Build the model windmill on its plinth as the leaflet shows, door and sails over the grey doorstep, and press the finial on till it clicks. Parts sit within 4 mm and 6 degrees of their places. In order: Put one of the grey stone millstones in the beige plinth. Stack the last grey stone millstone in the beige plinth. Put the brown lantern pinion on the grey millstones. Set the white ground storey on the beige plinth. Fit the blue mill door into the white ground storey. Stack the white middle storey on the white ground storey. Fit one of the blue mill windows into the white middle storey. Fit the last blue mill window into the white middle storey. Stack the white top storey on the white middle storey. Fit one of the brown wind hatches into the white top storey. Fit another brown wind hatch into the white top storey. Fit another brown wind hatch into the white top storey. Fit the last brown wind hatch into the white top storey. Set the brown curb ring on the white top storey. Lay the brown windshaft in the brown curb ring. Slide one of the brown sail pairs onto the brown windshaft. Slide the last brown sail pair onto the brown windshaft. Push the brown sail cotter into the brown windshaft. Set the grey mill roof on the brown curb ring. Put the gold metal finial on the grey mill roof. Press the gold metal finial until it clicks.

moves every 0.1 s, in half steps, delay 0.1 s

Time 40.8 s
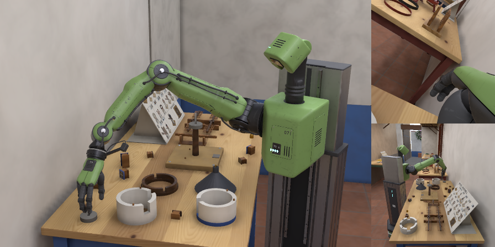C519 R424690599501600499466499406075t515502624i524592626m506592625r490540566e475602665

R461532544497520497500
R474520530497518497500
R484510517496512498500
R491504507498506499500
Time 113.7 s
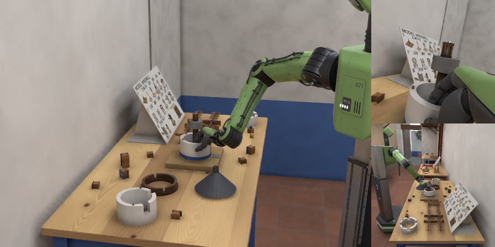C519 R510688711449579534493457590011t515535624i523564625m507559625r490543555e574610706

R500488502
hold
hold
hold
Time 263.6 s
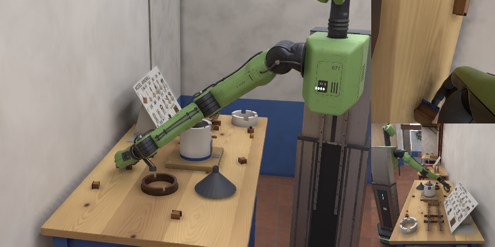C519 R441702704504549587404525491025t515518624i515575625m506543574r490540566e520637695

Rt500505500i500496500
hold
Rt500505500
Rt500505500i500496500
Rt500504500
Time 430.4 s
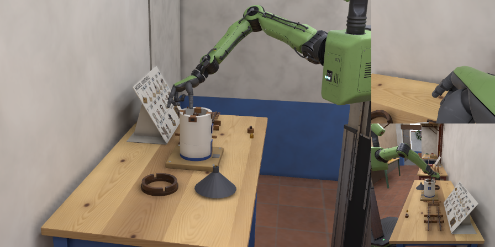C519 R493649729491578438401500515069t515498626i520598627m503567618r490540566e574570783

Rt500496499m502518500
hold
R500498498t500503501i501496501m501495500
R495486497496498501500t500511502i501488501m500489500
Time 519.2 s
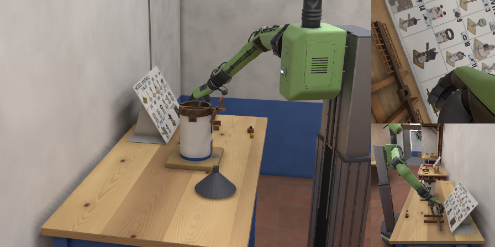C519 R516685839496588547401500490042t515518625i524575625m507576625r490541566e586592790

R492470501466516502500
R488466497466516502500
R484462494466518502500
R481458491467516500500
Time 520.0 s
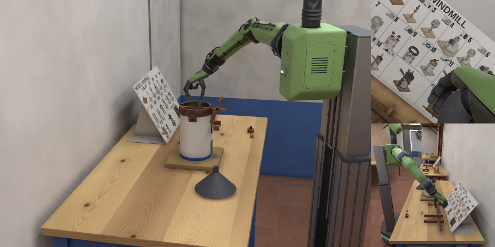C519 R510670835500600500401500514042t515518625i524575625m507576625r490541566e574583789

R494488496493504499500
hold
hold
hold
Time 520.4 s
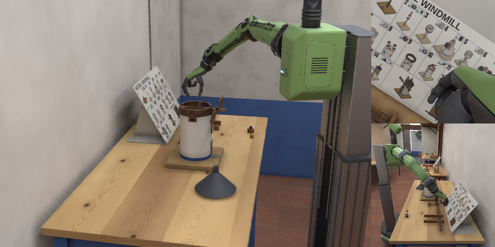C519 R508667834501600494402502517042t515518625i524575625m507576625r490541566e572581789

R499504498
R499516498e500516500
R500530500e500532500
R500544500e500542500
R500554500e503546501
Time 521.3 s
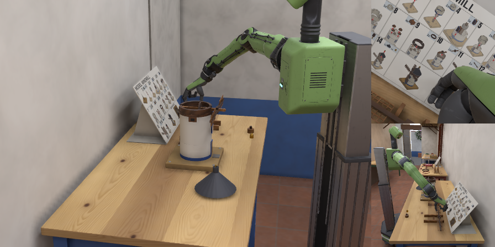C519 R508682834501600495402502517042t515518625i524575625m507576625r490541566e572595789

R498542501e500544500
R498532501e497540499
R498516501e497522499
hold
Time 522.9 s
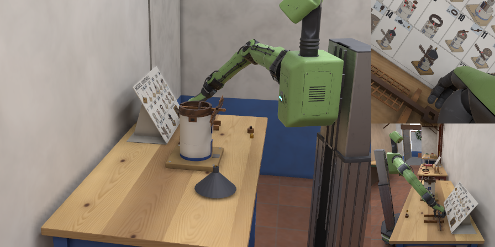C519 R509700831500600500402500520042t515518625i524575625m507576625r490541566e575607789

hold
hold
hold
R499500498
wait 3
Rt500506500i500495500m500495500
hold
Ri500495500
Rt500505500i500495500m500495500
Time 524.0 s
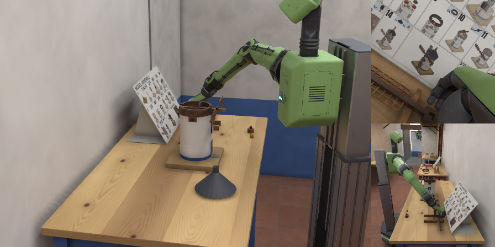C519 R509700831500600500402500520035t515522625i524572625m507572625r490541566e575607789

Rt500504500i500495500
Rt500505500i500495500m500495500
Rt500505500i500495500m500495500
Rt500505500i500495500m500495500
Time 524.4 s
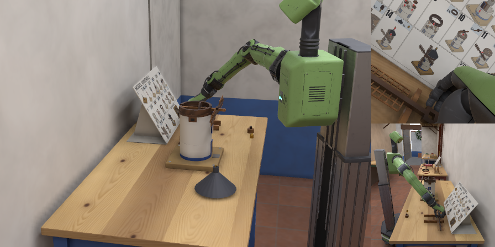C519 R509700831500600500402500520024t515527625i524566625m507567625r490541566e575607789

Rt500500499i499500500m500495500
Rt501506498i499497499m500498499
Rt502514496i499495498m499496498r500500497
Rt502520495i499492498m499494497
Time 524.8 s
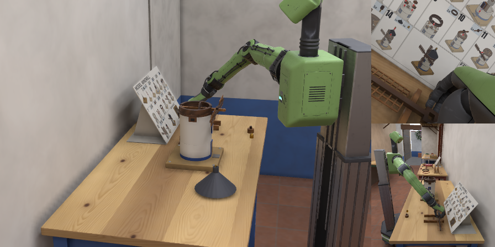C519 R509700831500600500402500520021t515528624i523564625m507564626r490541566e575607789

Rt501518495r500500497
Ri499491498m500492497r500500497
Ri499490497
Rr500500497
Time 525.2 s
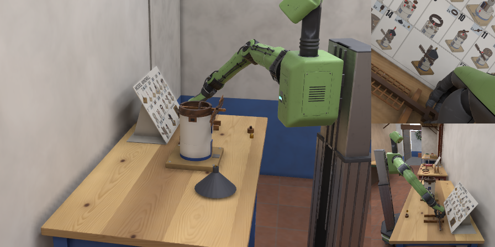C519 R509700831500600500402500520019t515531624i523565626m506565625r490541562e575607789

hold
R500494500r500501497
R500482500e498482501
R499468498e498466501
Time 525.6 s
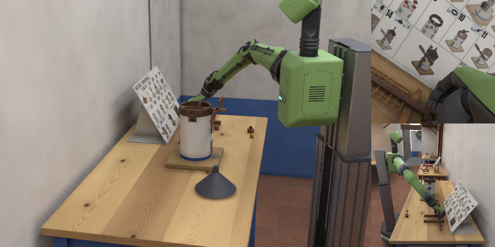C519 R509699831500600500402500520019t515530624i524564625m506564625r490541559e575607789

R501460497r500501498e500460500
R501466497e500466500
R502482499e500482500
hold
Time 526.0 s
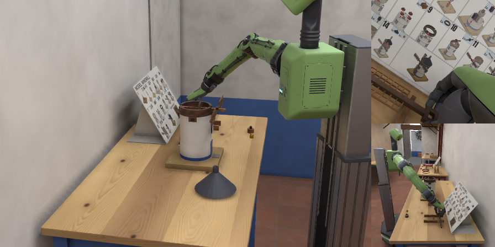C519 R509692830500600500402500520019t515530624i524564625m506564625r490542557e575600789

hold
hold
hold
hold
R500496500
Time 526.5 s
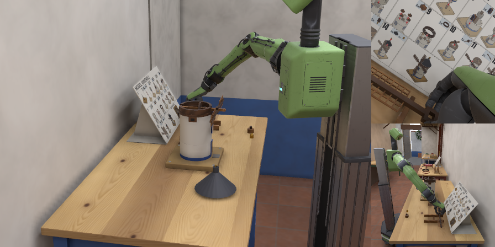C519 R509692831500600500402500520019t515530624i524564625m506564625r490542556e575599789

R500486500e498486501
R499474498e498474501
R501462497e498462501
R501454497e498456501
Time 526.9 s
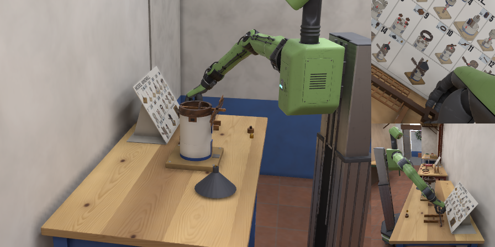C519 R508688831500600500402500520019t515530624i524564625m506564625r490542556e574596789

R502446499e497452499
R500442500e496452500
R502444499e496454500
R503450497e497454499
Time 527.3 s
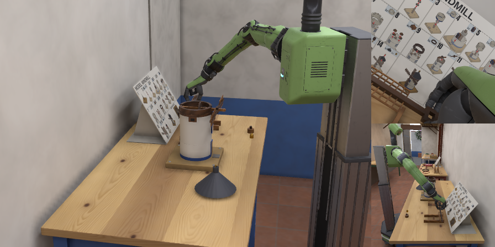C519 R508676831500600499402500519019t515530624i524564625m506564625r490542556e574586789

R502450495e497454499
R502452495e498454501
R503452497e500456500
R503450497e500456500
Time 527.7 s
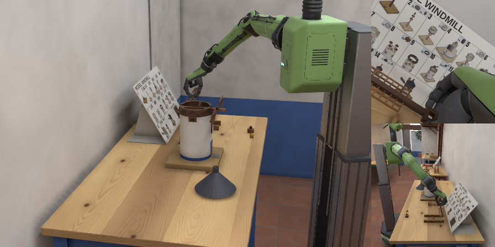C519 R508667831500600499402500519019t515530624i524564625m506564625r490542556e574576789

R503450497e498454501
R503450497e497454499
R503452497e498454501
R503450497e498454501
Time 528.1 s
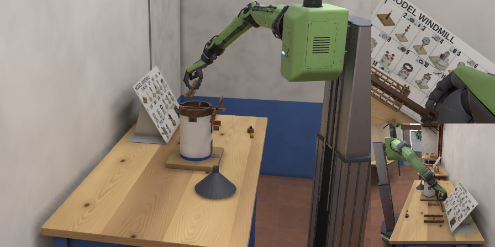C519 R508657831500600499402500519019t515530624i524564625m506564625r490542556e574566789

R503452497e498456501
R503452497e498456501
R503456497e500456500
R503464497e503458501
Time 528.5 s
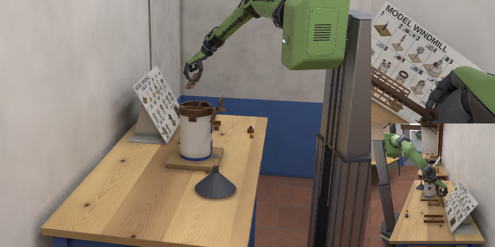C519 R508647831500600499402500520019t515530624i524564625m506564625r490542556e574556789

R503476497e502470499
R500488500
hold
R498500501
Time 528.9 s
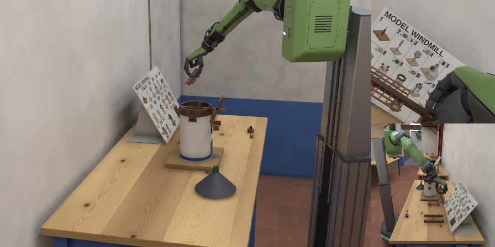C519 R509643830500600500402500520019t515530624i524564625m506564625r490542556e575550789

hold
hold
R490480507500498504500
R480460514499496512500
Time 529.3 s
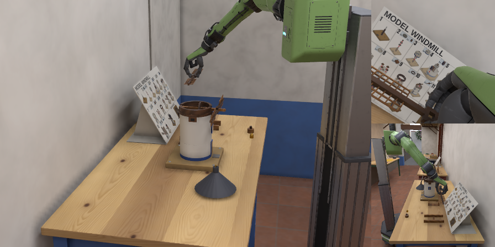C519 R508642831499600500402500520019t515530624i524564625m506564625r490542556e575550789

R474440520498490521500
R478432523496484526500
R491440515497478528500
R508460503496476526500
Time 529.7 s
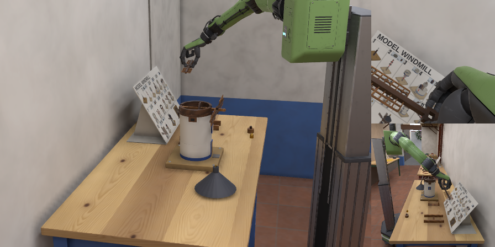C519 R503630835484599497402485511019t515530624i524564625m506564625r490542556e577551790

R521484488497472523500
R530506475499470522500
R536522464500468520500
R540534458500468520500
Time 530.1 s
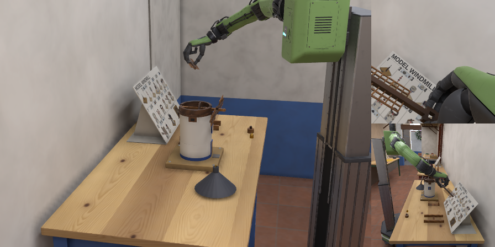C519 R507628832469595490406468491019t515530624i524564625m506564625r490542556e583559790

R541542451502468519500
R541548446502468519500
R542548443504468518500
R544550438505470520500t502516495m499491496r500501499
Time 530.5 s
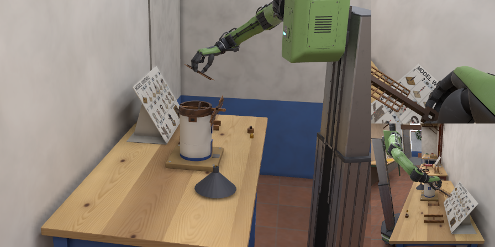C519 R516637821459590483416456468019t515530624i524564625m506564625r490542556e588569788

R545550436507472521500
R546550433508472523500
R547546430508472523500
R547546430509474525500
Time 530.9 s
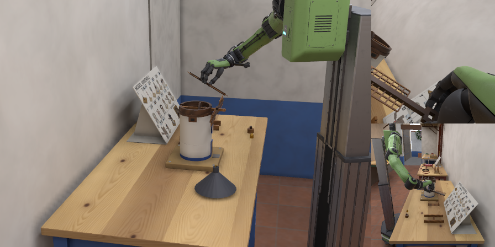C519 R525648807449583478433445450019t515530624i524564625m506564625r490543555e595578785

R546544433512476526500
R546540433512478527500
R545534436512480527500
R545532436513482529500
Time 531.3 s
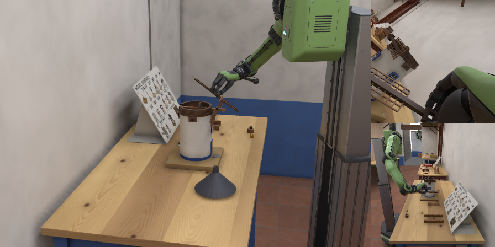C519 R535657793437574475455439435019t515530624i524564625m506564625r490543555e602586781

R542528437515484528500
R541524440518488529500
R537520441519490528500
R535518442519492529500
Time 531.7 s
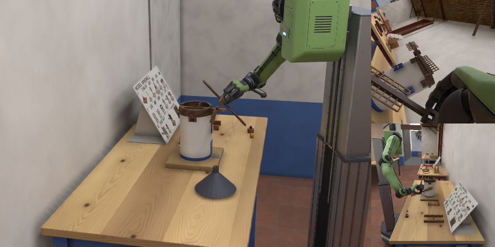C519 R544662780424561476475440424019t515530624i524564625m506564625r490543555e610591777

R531514447519492528500
R528512450522494529500
R522510453524496529500
R519508454525498526500
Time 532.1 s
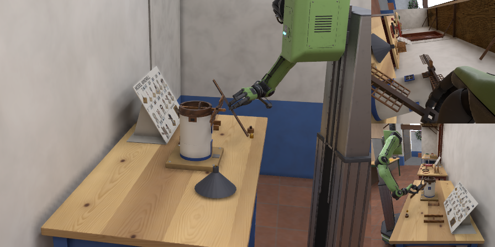C519 R550665769413546481491449415019t515530624i524564625m506564625r490543555e618593773

R516506453527498525500
R512506453529500524500
R507504453528500523500
R502502451528502523500
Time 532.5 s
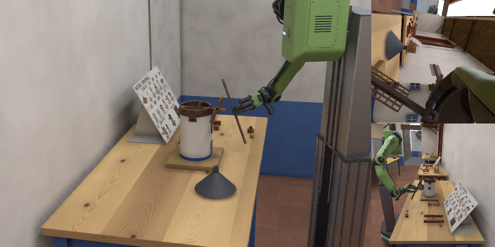C519 R553666760406532489500466406019t515530624i524564625m506564625r490543555e625594770

R498500446530502522500
R492498440529504520500
R486494430529506520500t501516495m500492497
R480488417528510518500
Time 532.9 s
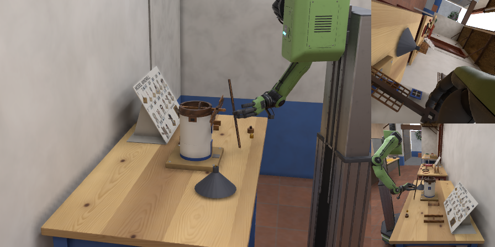C519 R552665748402517497500486401019t515530624i524564625m506564625r490543555e631594766

R476478408523512516500
R472466405515514513500
R474458413507516510500
R478454427501516508500
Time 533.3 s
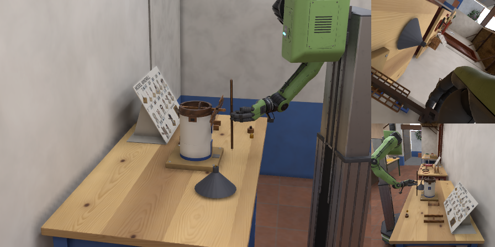C519 R547660728401505510490501400019t514530624i524564625m506564625r490543555e640597757

R483460448498512505500
R488470468497508503500
R494484487
hold
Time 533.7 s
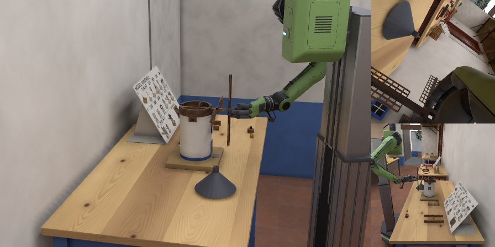C519 R544652719402501518482499402019t514530624i524564625m506564625r490543555e647599748

hold
R500496500
R500490500e499492498
R500486500e499488498
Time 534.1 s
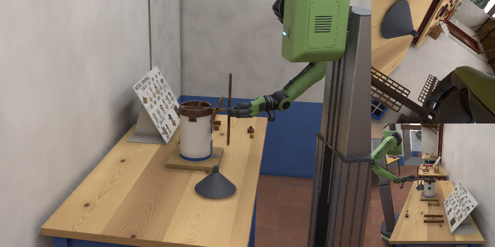C519 R544651719402502518482499402019t514530624i524564625m506564625r490543555e647599748

hold
hold
R500500500
hold
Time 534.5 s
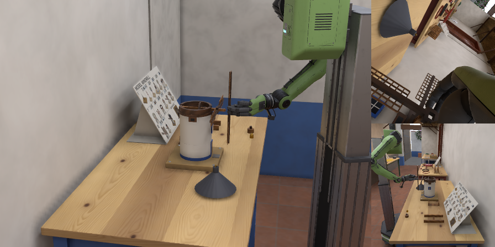C519 R544650719402502518482499402019t514530624i524564625m506564625r490543555e647597748

hold
R497502499500502500500
R494506501
R492508501499504498500
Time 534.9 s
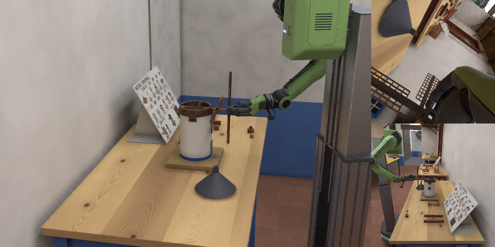C519 R544650719402502519481499402019t514530624i524564625m506564625r490543555e647597747

R492510501
hold
hold
R496500500
